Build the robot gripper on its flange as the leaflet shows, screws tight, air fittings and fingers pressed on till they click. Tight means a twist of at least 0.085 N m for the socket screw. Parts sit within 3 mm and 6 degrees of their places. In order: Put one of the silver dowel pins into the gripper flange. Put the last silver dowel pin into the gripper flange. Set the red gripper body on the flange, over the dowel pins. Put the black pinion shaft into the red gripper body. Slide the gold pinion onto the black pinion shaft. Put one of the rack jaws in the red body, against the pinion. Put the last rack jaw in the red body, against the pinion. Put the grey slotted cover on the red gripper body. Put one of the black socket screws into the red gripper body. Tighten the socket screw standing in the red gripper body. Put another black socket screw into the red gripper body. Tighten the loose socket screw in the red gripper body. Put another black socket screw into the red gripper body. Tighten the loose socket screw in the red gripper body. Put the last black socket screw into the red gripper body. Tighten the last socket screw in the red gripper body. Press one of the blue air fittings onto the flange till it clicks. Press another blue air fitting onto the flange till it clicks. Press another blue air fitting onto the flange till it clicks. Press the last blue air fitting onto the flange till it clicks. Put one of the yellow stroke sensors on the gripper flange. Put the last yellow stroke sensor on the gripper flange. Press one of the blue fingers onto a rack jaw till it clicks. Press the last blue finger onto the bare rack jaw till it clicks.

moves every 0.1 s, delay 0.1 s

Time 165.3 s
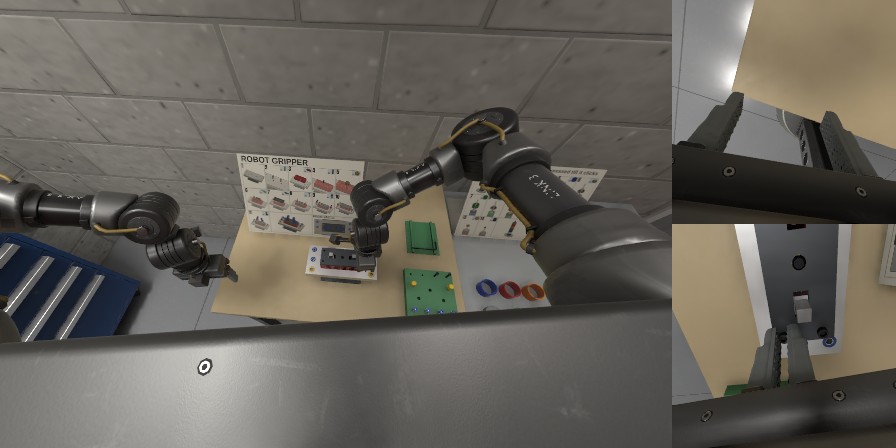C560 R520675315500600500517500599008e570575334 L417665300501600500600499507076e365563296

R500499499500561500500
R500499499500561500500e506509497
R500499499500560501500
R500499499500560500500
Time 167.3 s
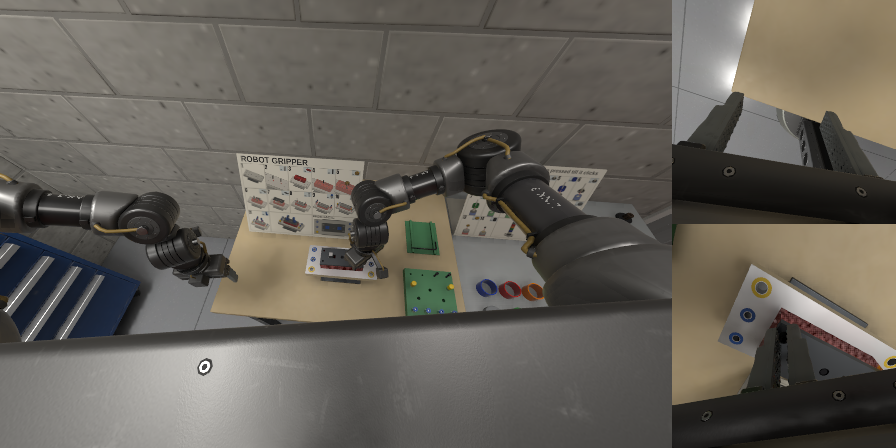C560 R520675315500600501412500452008e574582331 L417665300501600500600499507076e364563296

hold
hold
R500499499500500500510
R500499499500500500506
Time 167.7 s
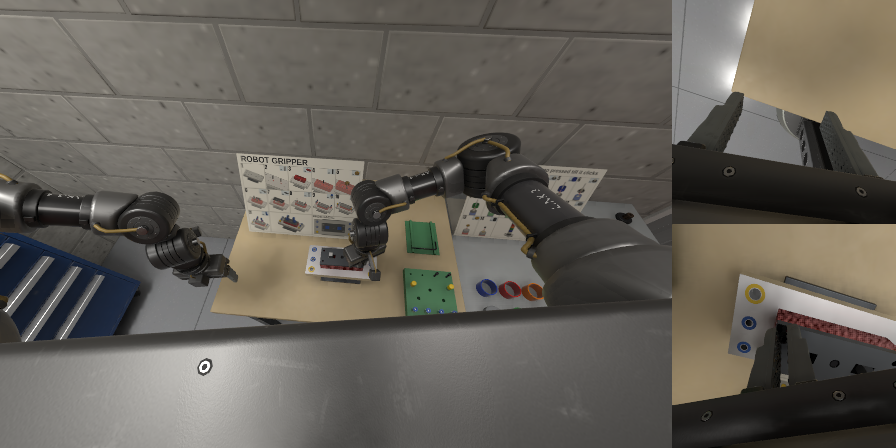C560 R520675315500600501409500458014e574583331 L417665300501600500600499507076e364563296

hold
hold
hold
hold
R501500501500496500500
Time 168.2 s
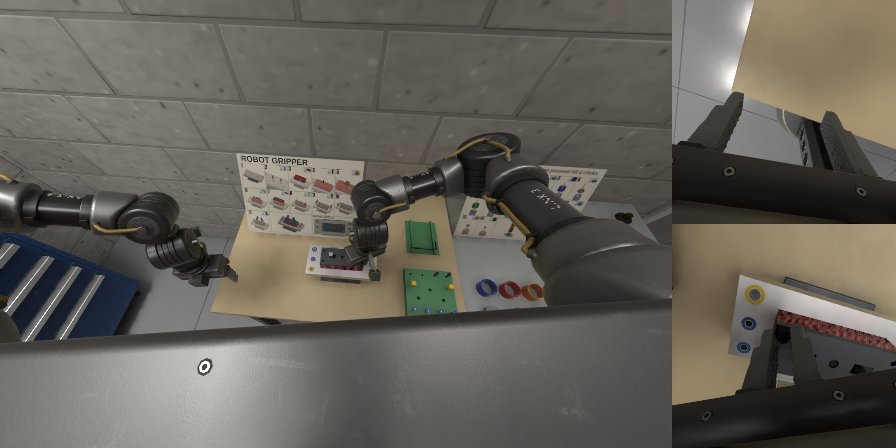C560 R520674315500600501409500458014e574583331 L417665300501600500600499507076e364563296

R501500500500478500500
R500500500500457500500
R500500500500444500500e495489504
R500499500500440500500
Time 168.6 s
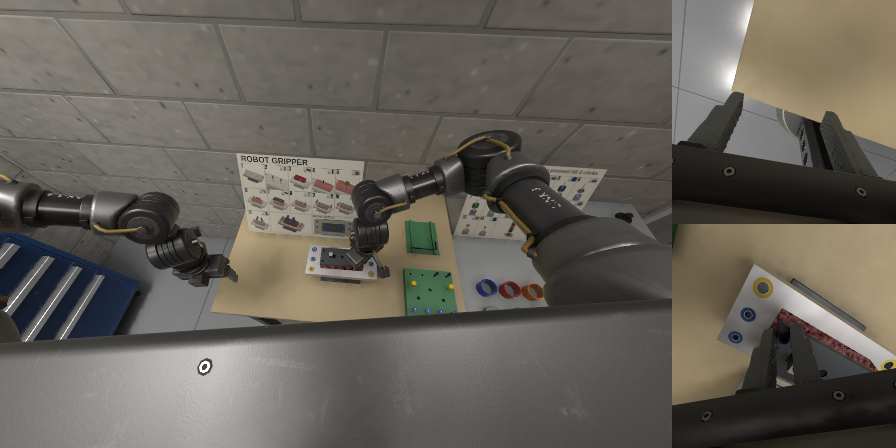C560 R520674316500600501438500421014e573580332 L417665300501600500600499507076e364563296

R500499500500441500500
R500500499500440499500
R500500500500441499500e492489504
R500500500500441500500
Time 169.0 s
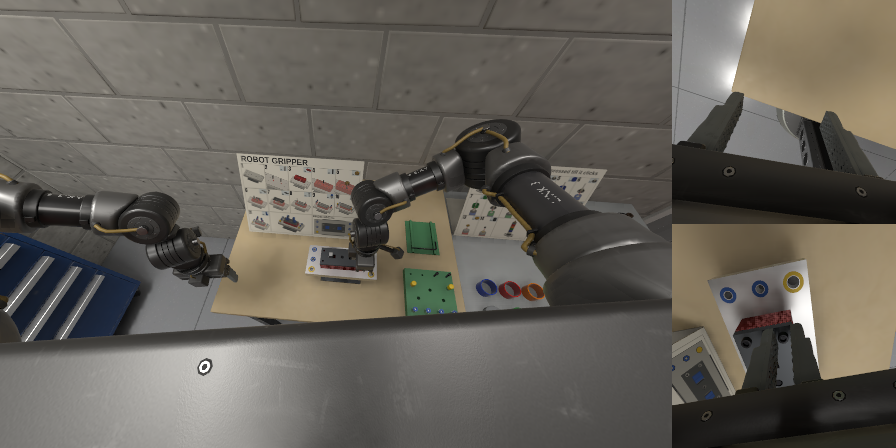C560 R520674315500600501505501400014e572578333 L417665300501600500600499507076e364563296

R500499500500441500500
R500500500500441500500e492488503
R500500500500440500500
R500500500500440500500
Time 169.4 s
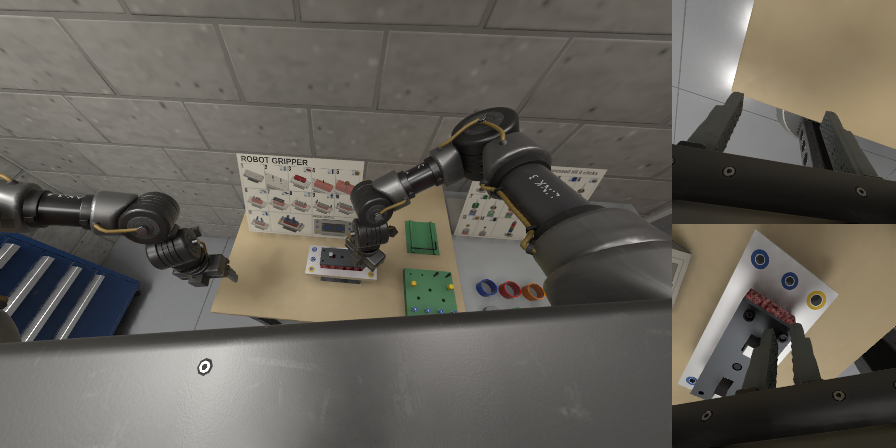C560 R520675316500600500581500442014e568572335 L417665300501600500600499507076e364564296

R500499500500441500500
R500500500500441500500e491487503
R501500500500441500500e496495501
R500500500500441500500
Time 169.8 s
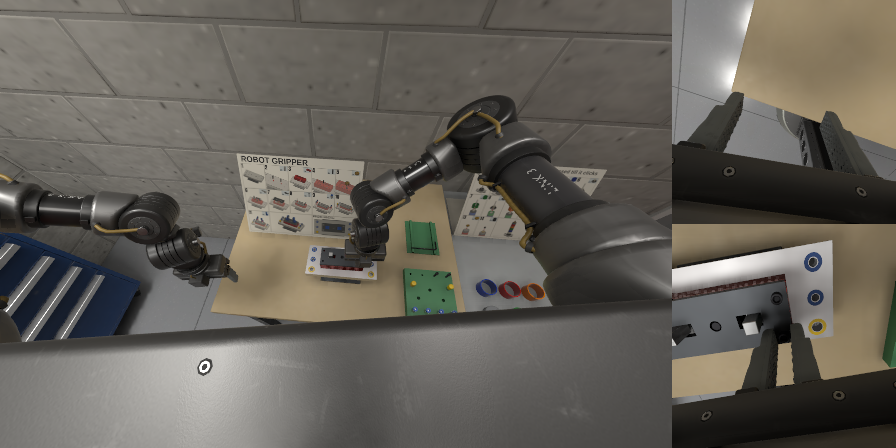C560 R520675316500600500598500518014e565568336 L417665300501600500600499507076e364564296

R500500499500440500500e499500500
R500499500500440500500e500502499
R500499500500440500500
R500500500500441500500e502501500
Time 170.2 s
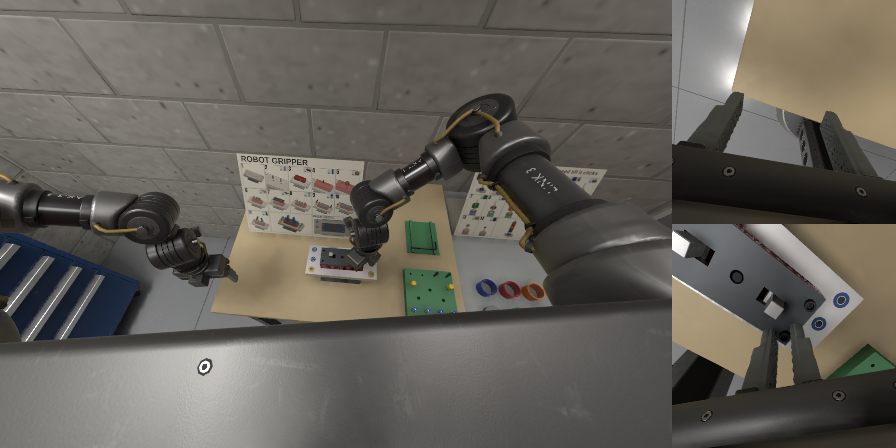C560 R520674316500600500555500583014e566568336 L417665300501600500600499507076e364564296

R501500500500441500500e502501500
R500500500500441500500
R500500500500440500500e501501500
R500500500500441500500
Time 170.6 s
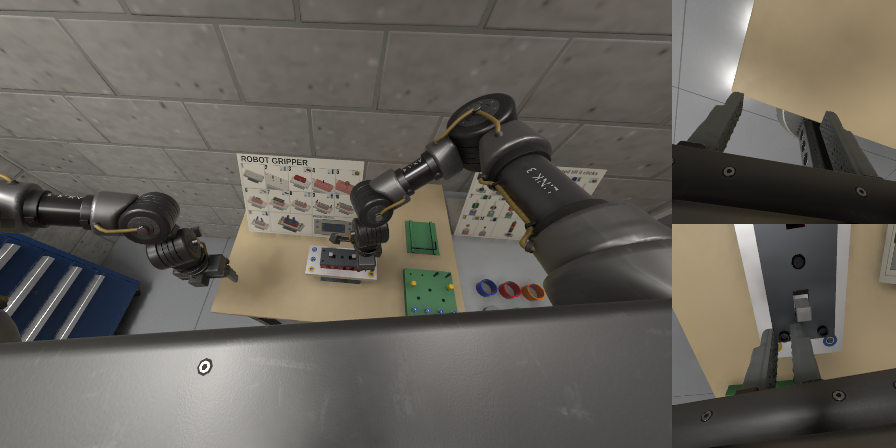C560 R520674316500600500478500597014e565568336 L417665300501600500600499507076e364564296

R500500500500441500500e499499500
R501500500500444500500e502503499
R500500500500462500500
hold
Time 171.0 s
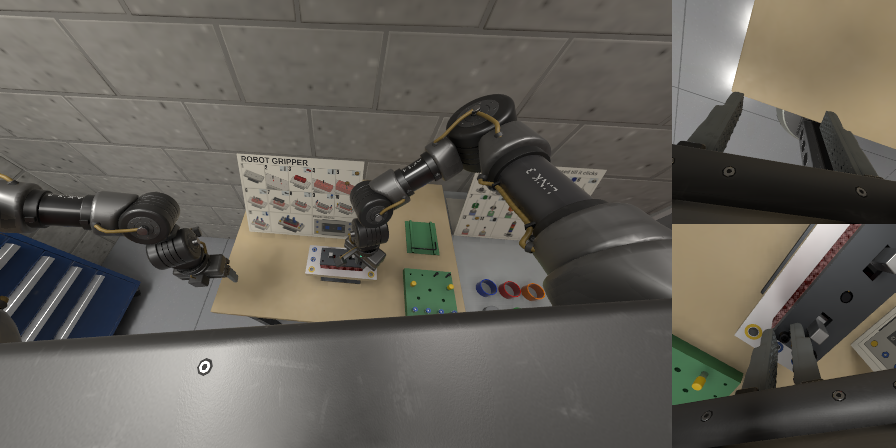C560 R521675316500600500420500560014e566569336 L417665300501600500600499507076e364564296

hold
hold
R500500499500500500486
hold
hold
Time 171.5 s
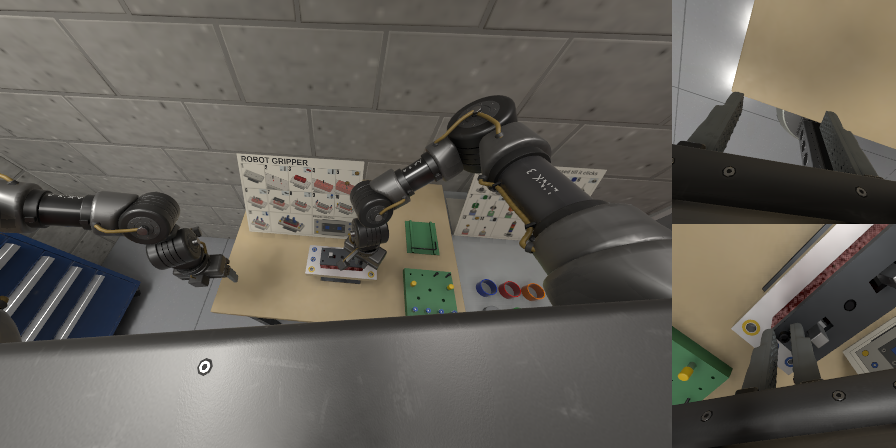C560 R520675316500600500418500558009e566569336 L417665300501600500600499507076e364564296

hold
R501500500500504500500
R501500500500523500500
R501500500500544500500
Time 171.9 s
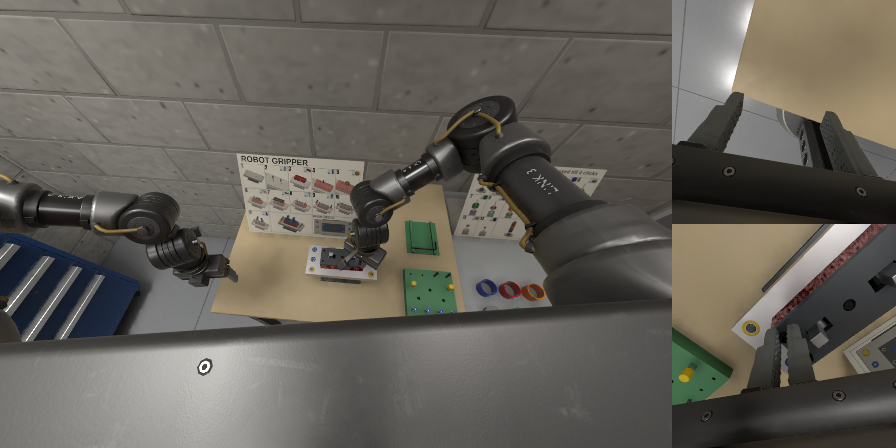C560 R520675316500600500425500566008e567570335 L417665300501600500600499507076e365564296

R501500500500556500500
R501500500500559500500
R501500499500559500500
R501500499500559500500
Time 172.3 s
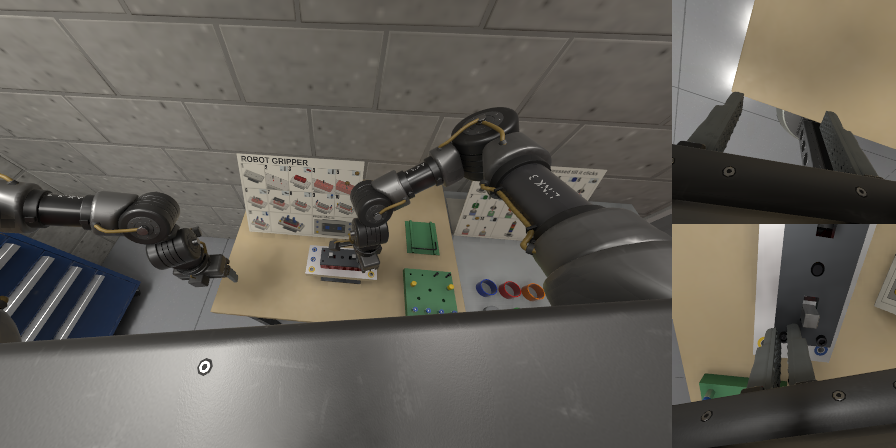C560 R520675316500600500483500599008e569573334 L417665300501600500600499507076e365564296

R501500499500559500500
R501500499500559500500e505509497
R501500499500559500500
R501500499500559500500
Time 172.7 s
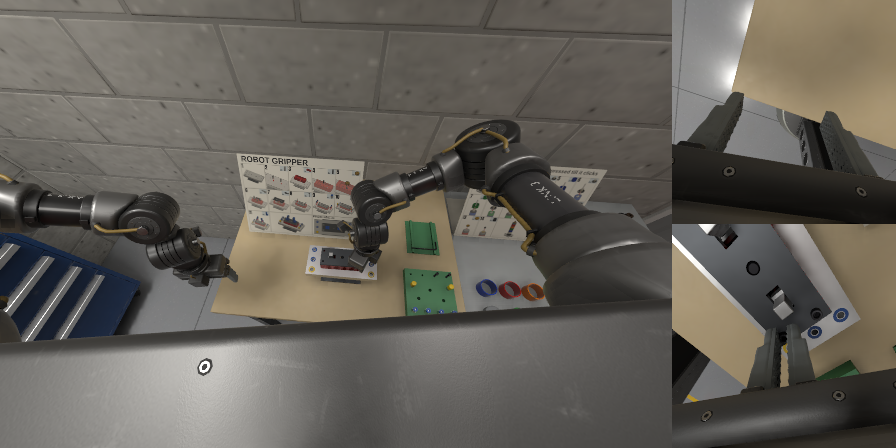C560 R520675316500600500567500574008e572578333 L417665300501600500600499507076e365564296

R501500499500560500500
R501500499500559500500e502503499
R501500499500559500500e497497501
R500500499500559500500
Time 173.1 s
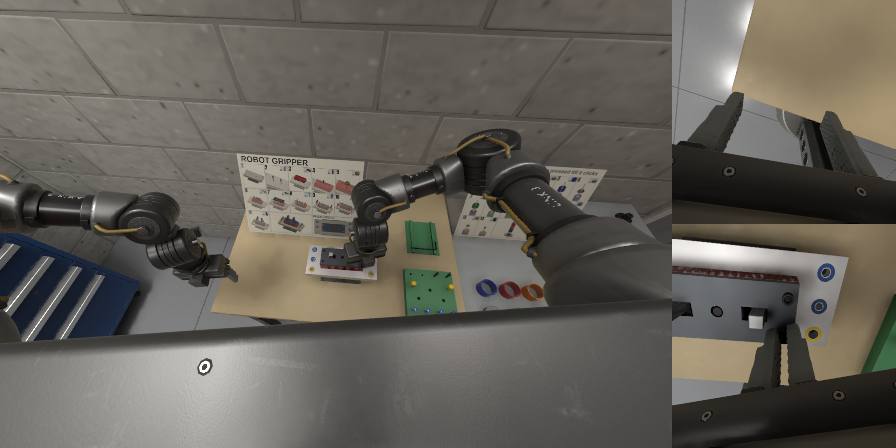C560 R520675316500600500600500503008e573580332 L417665300501600500600499507076e364564296

R500499499500559500500e499498501
R500499499500559500500e498498501
R500499499500560500500
R500499499500560501500e503502499
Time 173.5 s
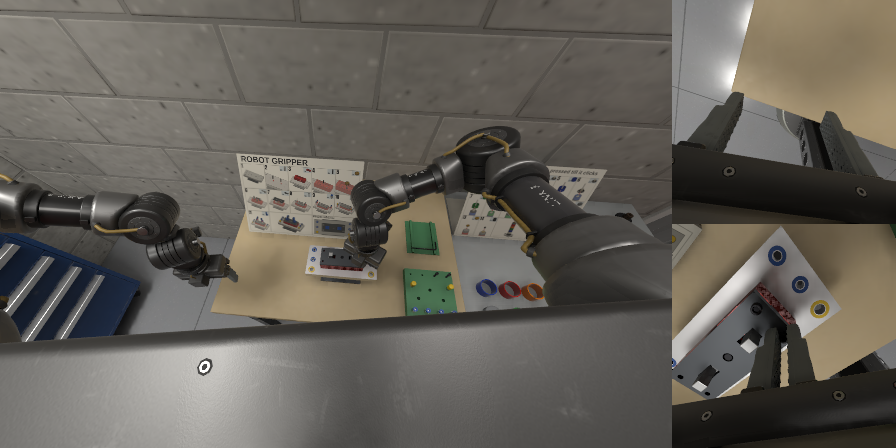C560 R520675316500600500578500437008e573580332 L417665300501600500600499507076e364564296

R500499499500559501500e500497501
R500499499500560500500
R500499499500560500500e500501500
R500499499500559500500e499497501
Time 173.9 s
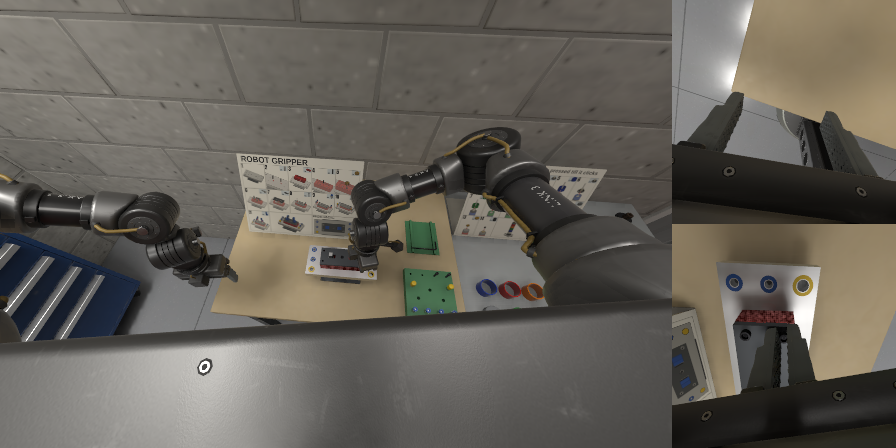C560 R520675316500600501498501400008e573581332 L417665300501600500600499507076e364563296

R500499499500559501500
R500499499500559501500e503504498
R500499499500559501500
R500499499500556500500e502503499
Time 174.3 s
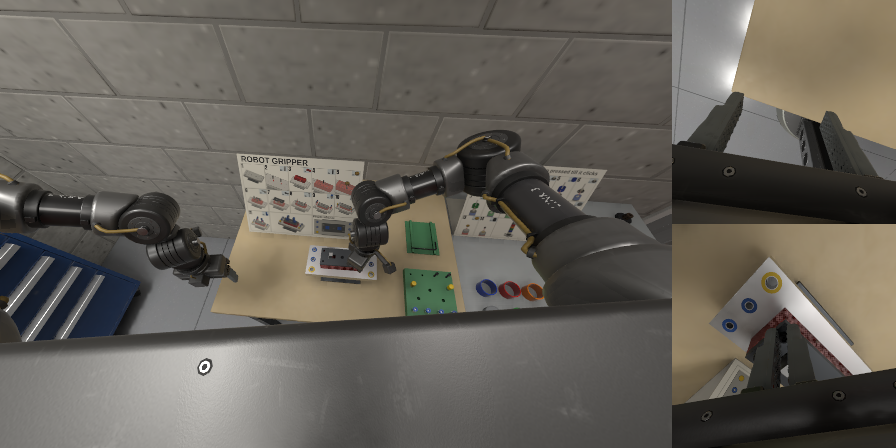C560 R520675315500600501426500432008e574582331 L417665300501600500600499507076e364564296

R500499500499536500500
R500499500499516500500
hold
hold
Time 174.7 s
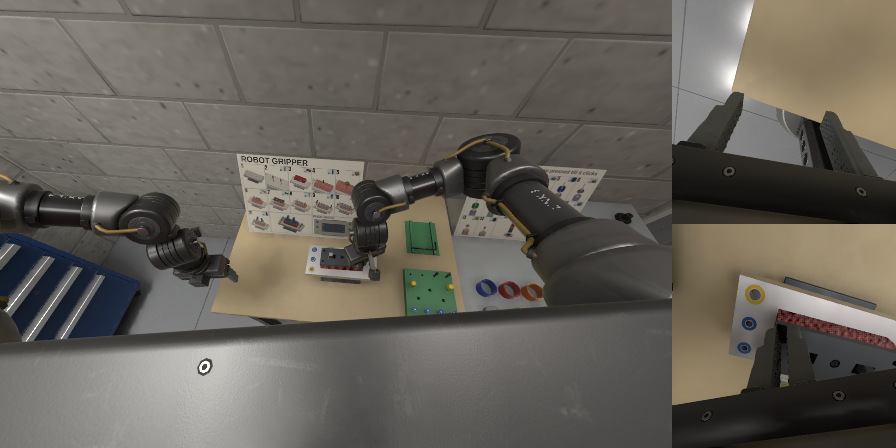C560 R520675316500600500409500460008e574583331 L417665300501600500600499507076e364564296

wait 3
R500498500
hold
hold
R500498500501500500510
R500498500501500500506
hold
hold
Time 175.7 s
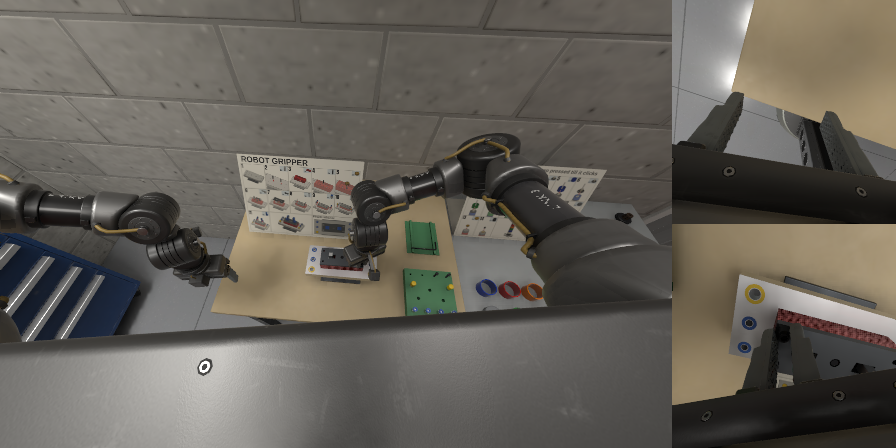C560 R520674316500600501409500459014e574583331 L417665300501600500600499507076e364564296

R501500499499488500500
R501500499499467500500e497492503
R500500500500449500500
R499500500500442500500
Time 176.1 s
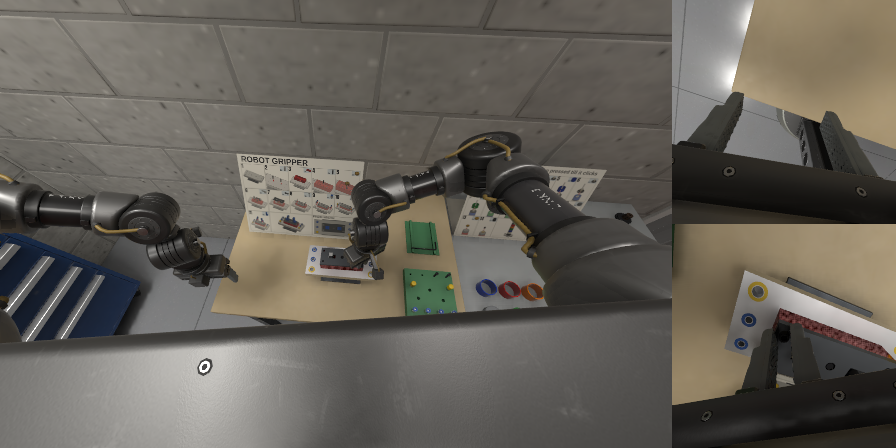C560 R521674315500600500418500443014e574581332 L417665300501600500600499507076e364564296

R500500499500440500500e494489504
R500500500500441500500
R500500500500441500500
R500499500500441500500
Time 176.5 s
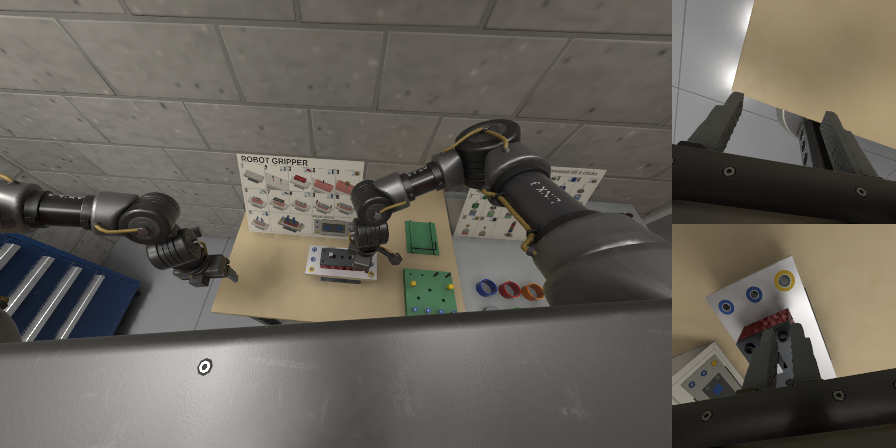C560 R520674316500600500493500400014e571576334 L417665300501600500600499507076e365564296

R501500500500441500500e493487504
R500500500500441500500
R500500500500441500500
R500499500500441500500
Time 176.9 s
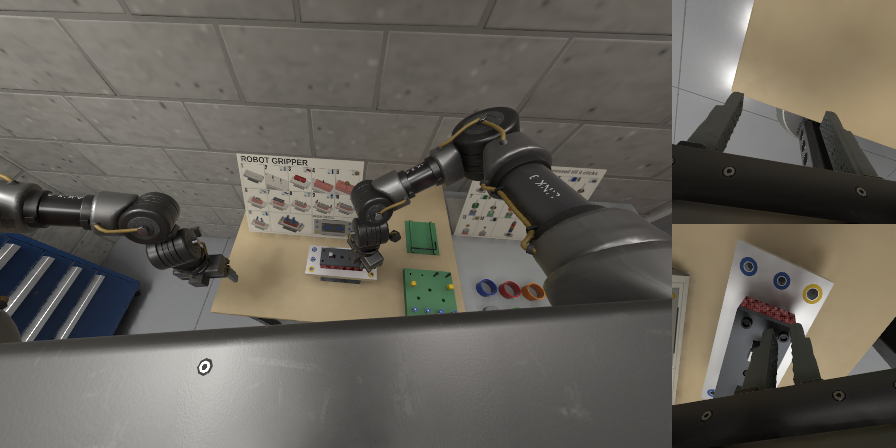C560 R520674316500600500567500426014e568572335 L417665300501600500600499507076e364564296

R500499500500441500500e492487503
R500500500500440500500
R500500500500441500500e496495501
R501500500500441500500e500500500
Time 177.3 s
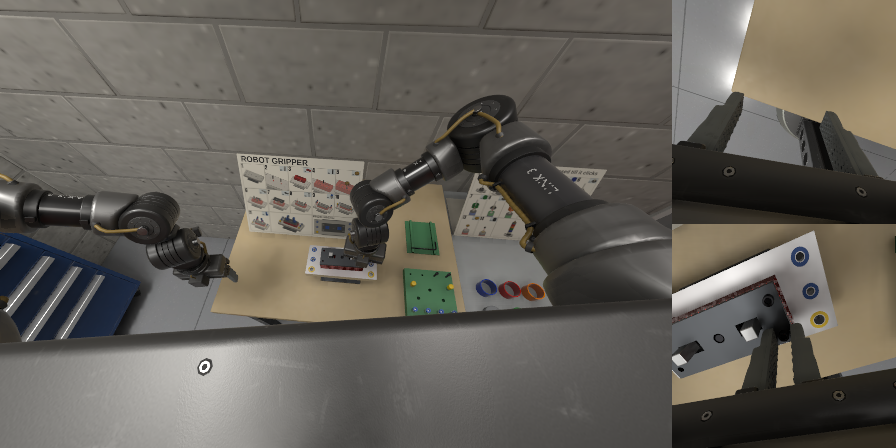C560 R520674316500600500600500497014e565568336 L417665300501600500600499507076e364564296

R500500500500441500500
R501500500501440500500e502501500
R500500500501441500500
R500500499500441500500e502501500
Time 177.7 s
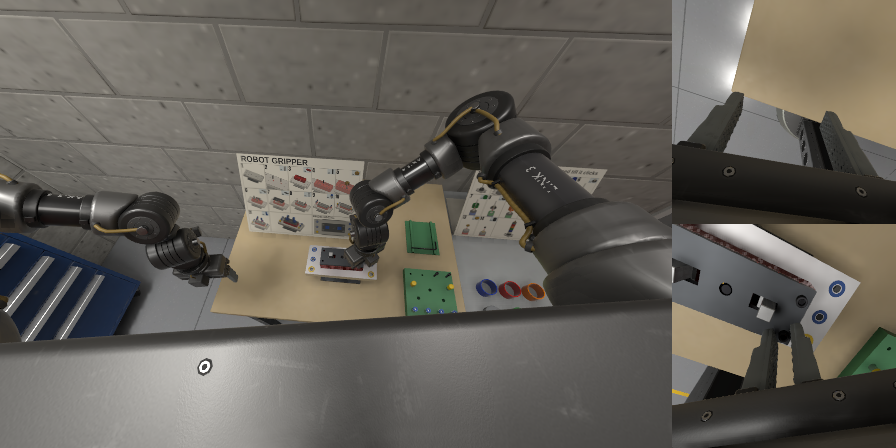C560 R520674316500600500578500562014e565568336 L417665300501600500600499507076e364563296

R500499500500441500500e502500500
R500499500500441500500
R500500500500441500500e501500500
R500500500500441499500e501502500
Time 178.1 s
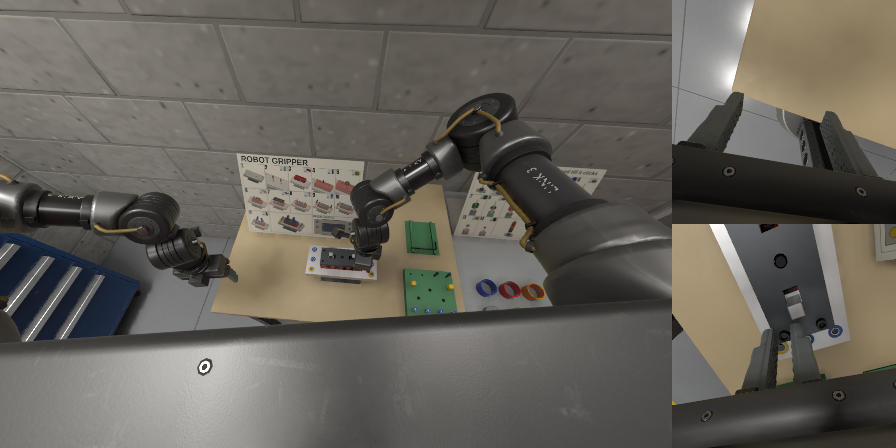C560 R520674316500600501500499600014e565568336 L417665300501600500600499507076e364564296

R500500500500440500500
R500500500500440500500e502501500
R501500500500452500500
R500500499500475500500
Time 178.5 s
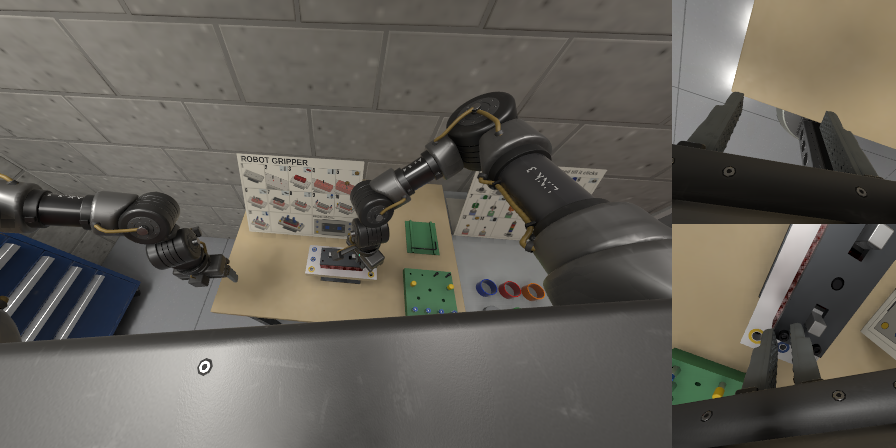C560 R520674316500600500428500569014e566568336 L417665300501600500600499507076e364564296

R501500500500492500500
hold
hold
hold
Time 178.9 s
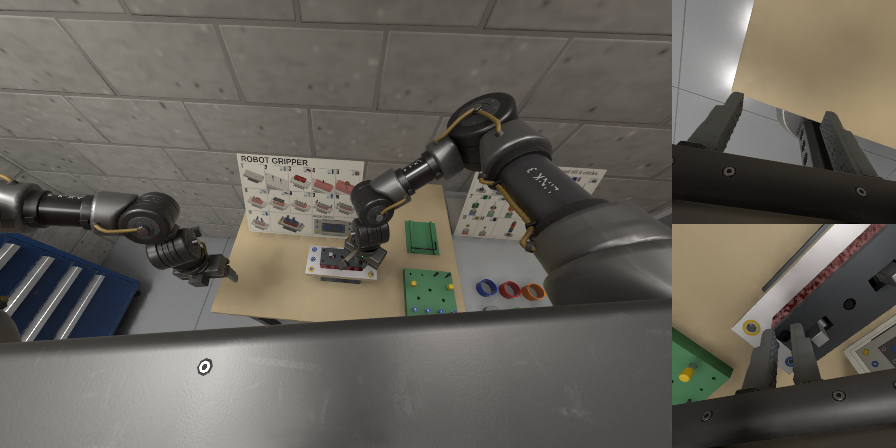C560 R520674316500600500419500559014e566568336 L417665300501600500600499507076e364564296

hold
hold
hold
R500501500
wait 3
R500499499500500500486
hold
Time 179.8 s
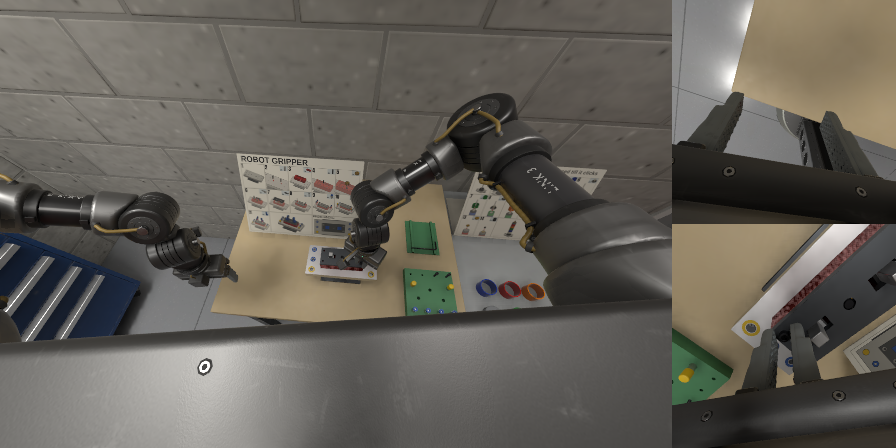C560 R520674316500600500419500559014e566568336 L417665300501600500600499507076e364564296

hold
R500500500
R500500500500504499500
R500500500500522500500
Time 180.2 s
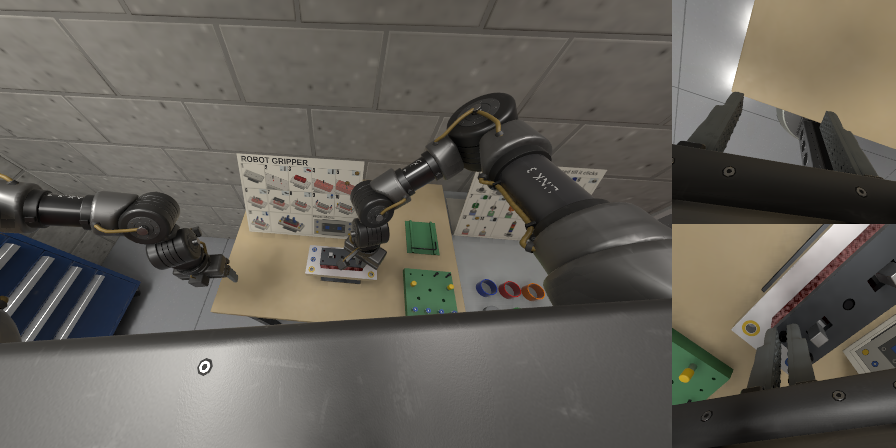C560 R520674316500600500420500560008e565568336 L417665300501600500600499507076e364564296

R500500500500543500500
R500500500500556500500
R500500500500559500500
R500500500500559500500
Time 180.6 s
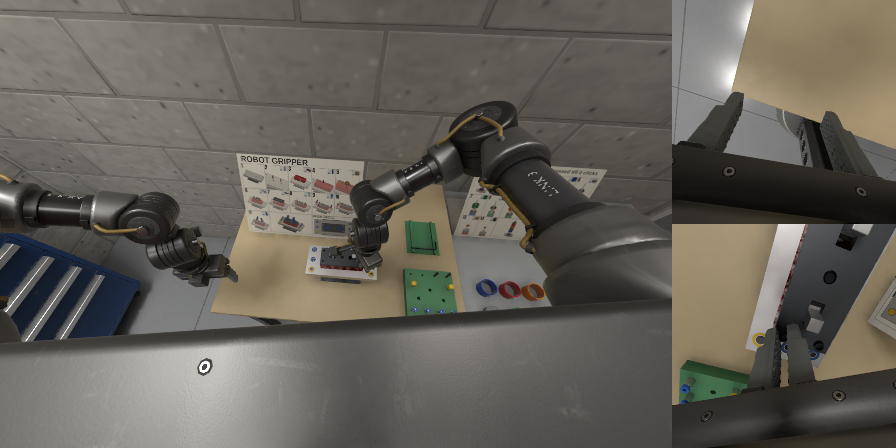C560 R520674316500600500464500593008e567571335 L417665300501600500600499507076e364564296

R500500500500559501500
R500500499500559501500
R500500499500560500500
R500500499500560500500
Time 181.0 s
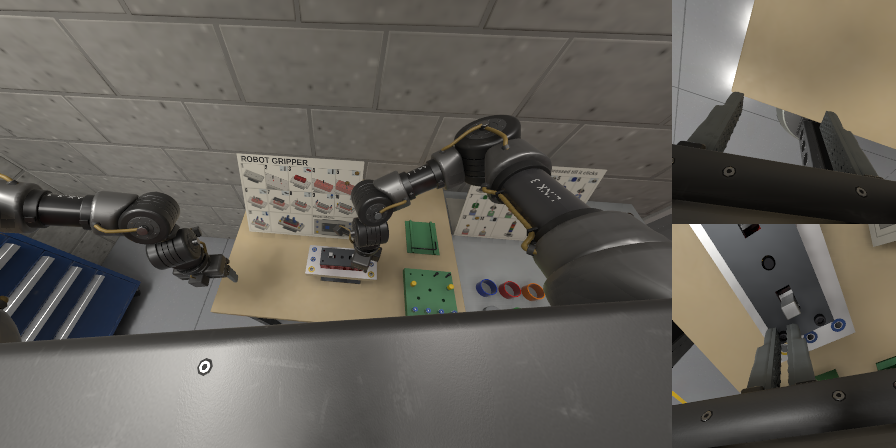C560 R520674316500600500552500586008e571577333 L417665300501600500600499507076e364564296

R500500499500559500500e504508497
R500500499500558500500
R500500499500559500500e503506498
R500500499500559500500e500499501
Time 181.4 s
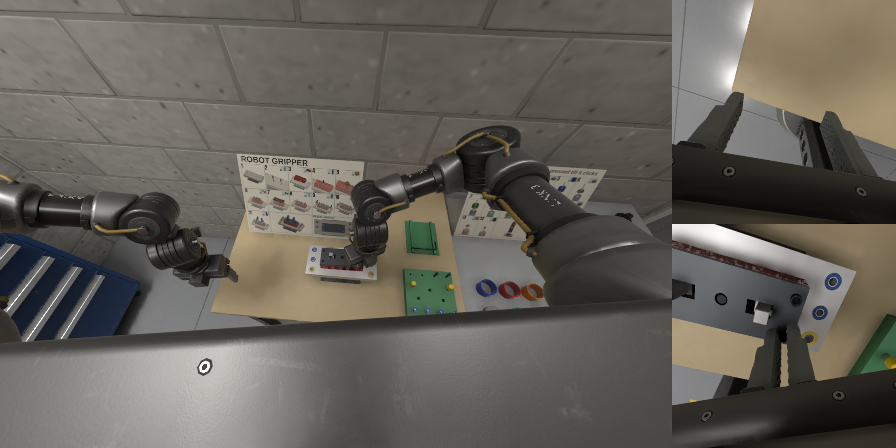C560 R520675316500600500597500522008e573581332 L417665300501600500600499507076e364564296

R500500499500559500500
R500500499500558500500
R500500499500559501500e500499500
R500500499500560501500
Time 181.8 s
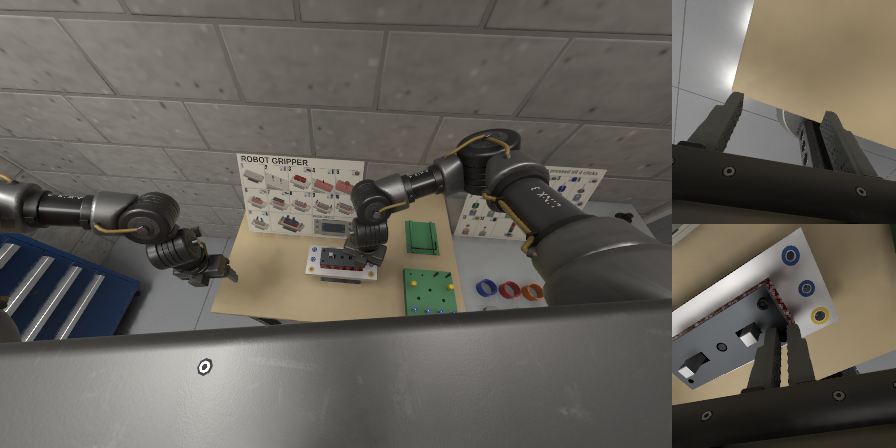C560 R520674316500600500589500454008e573581332 L417665300501600500600499507076e364564296

R500500499500559500500e501500500
R500500499500559500500e499498501
R500500499500559500500e498498501
R500500499500559500500
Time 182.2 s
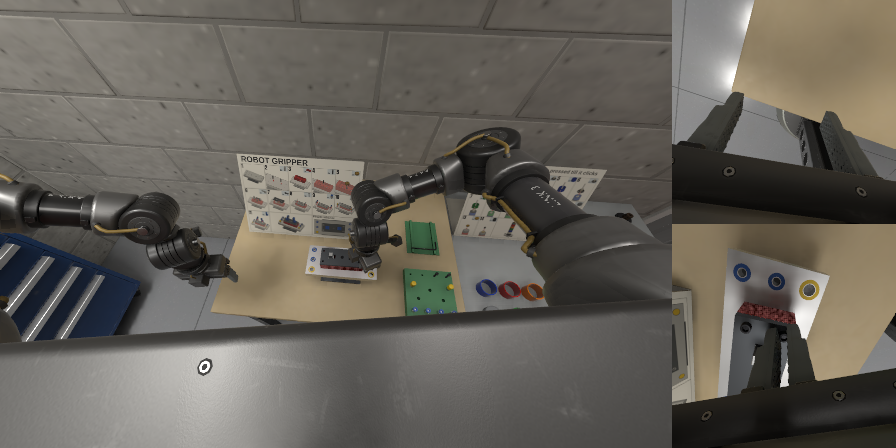C560 R520675316500600501518501402008e573580332 L417665300501600500600499507076e364564296

R500500499500559501500e500498501
R500500499500559501500
R500500500500559501500e502502499
R500500500499560500500
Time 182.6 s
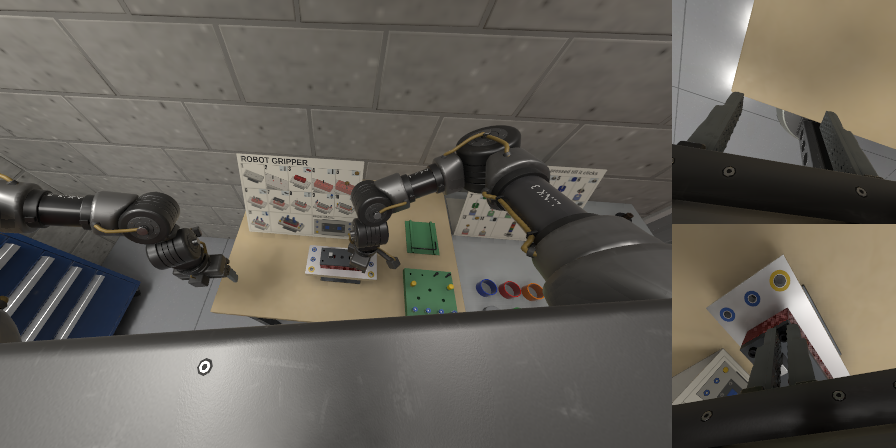C560 R520674316500600501442501418008e573581332 L417665300501600500600499507076e364564296

R500500500499556500500
R500500500500537501500
R500500500500516501500
hold
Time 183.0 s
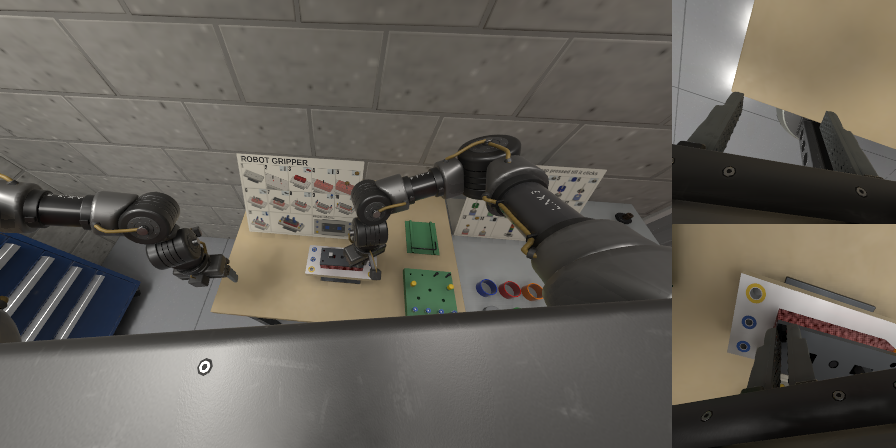C560 R520675316500600500409500459008e575584331 L417665300501600500600499507076e364564296

hold
R500500500500500500510
R500500500500500500506
hold
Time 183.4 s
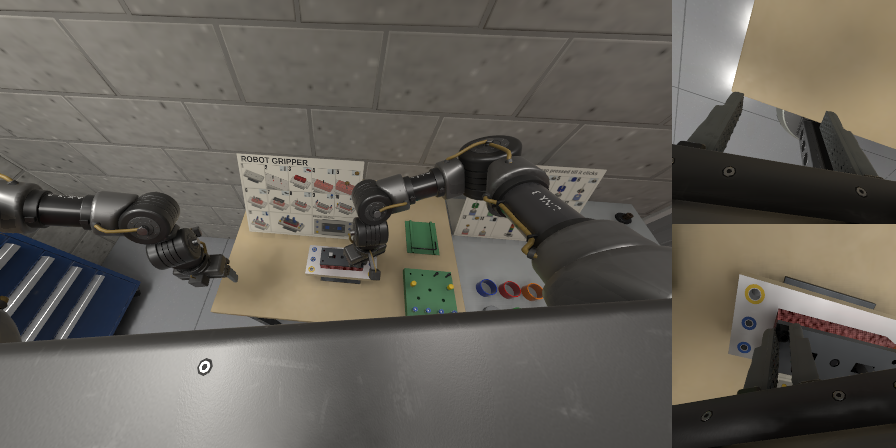C560 R520675316500600500409500459018e575584331 L417665300501600500600499507076e364564296

hold
R500499499500496500500
R500499499500478500500e497493503
R500500500500457500500
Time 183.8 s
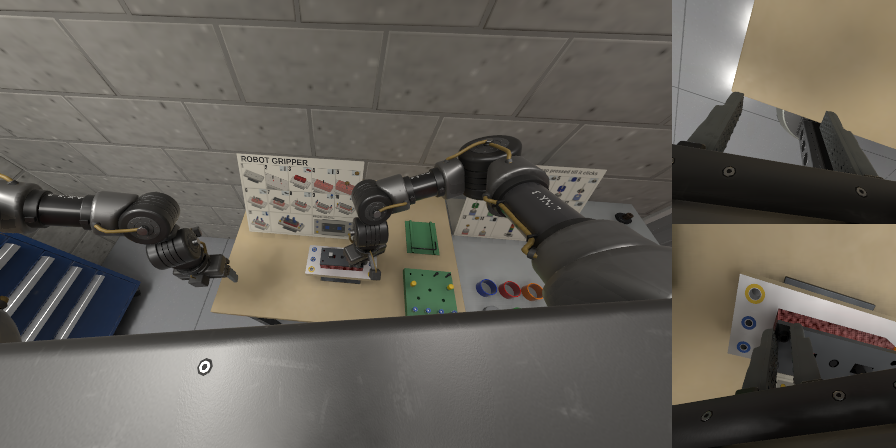C560 R520674315500600500414500450014e574583331 L417665300501600500600499507076e364564296

R500500501500444500500
R500500500500440500500
R500500500500440500500e493488504
R500500500500441500500
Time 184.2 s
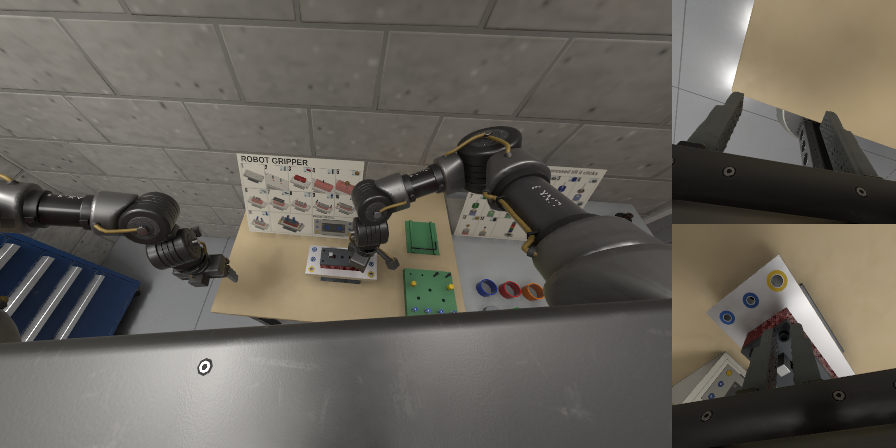C560 R520675316500600500474500404014e573579333 L417665300501600500600499507076e364564296

R500499500501441500500
R501499499501440500500
R500499500500440500500e492488504
R500500500500441499500
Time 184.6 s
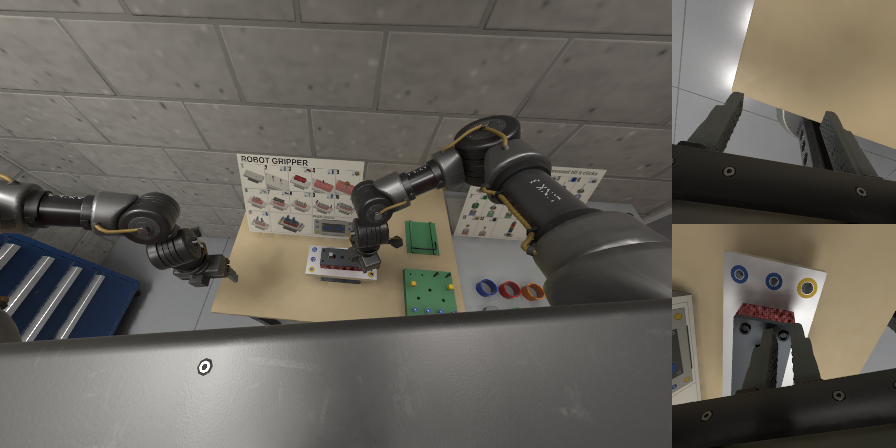C560 R520674315500600500552500414014e570575334 L417665300501600500600499507076e364564296

R500500501500442500500
R500500500500440500500e493488503
R501500500500441500500
R500500499500441500500
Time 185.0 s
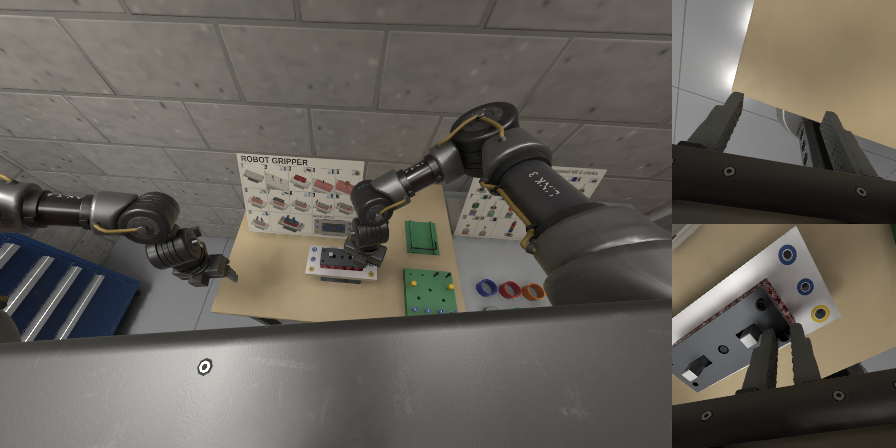C560 R520674316500600500597500477014e567570335 L417665300501600500600499507076e364564296

R500500500500441500500
R500499500500441500500e498498500
R501500500500441500500
R500500500500440500500e501501500
